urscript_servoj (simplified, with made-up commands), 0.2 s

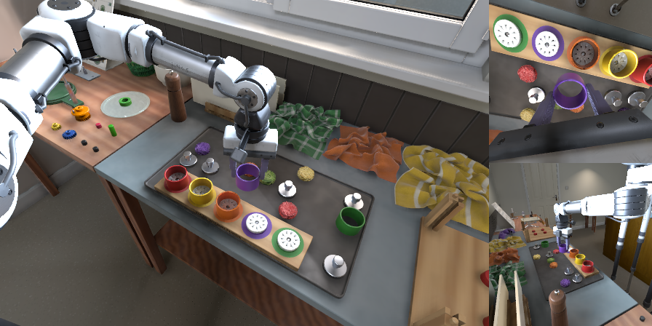R joints -35 97 96 119 -93 -82 -108, 628 -169 104, 0 1 -100, -42 91 1, 58. Torso joints 641. Base. Camera 247 -352 568, 62 32 -72, 49 -87 4
servoj([-0.6187, 1.6886, 1.6808, 2.0840, -1.6201, -1.4230, -1.8908])
rq_move(121)
set_torso([0.641])
set_base([0.000, 0.000, 0.0000])

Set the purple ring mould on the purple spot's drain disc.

servoj([-0.5314, 1.6851, 1.6664, 2.1440, -1.6207, -1.4310, -2.0383])
rq_move(127)
set_base([0.000, 0.000, 0.0002])
